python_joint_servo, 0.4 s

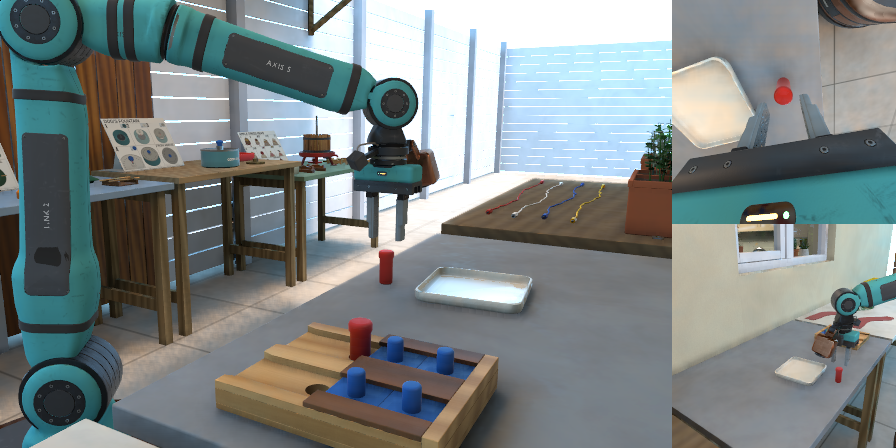R joints -51 -3 110 0 73 -54, 409 428 94, 0 0 -100, -97 -25 0, 41. Camera 1029 -352 304, -68 71 -19, 72 69 0
arm.servo_j([-0.889, -0.055, 1.923, 0.000, 1.274, -0.935])
arm.gripper.move(0.041)

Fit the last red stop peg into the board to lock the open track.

arm.servo_j([-0.887, -0.039, 1.975, -0.001, 1.208, -0.937])
arm.gripper.move(0.048)
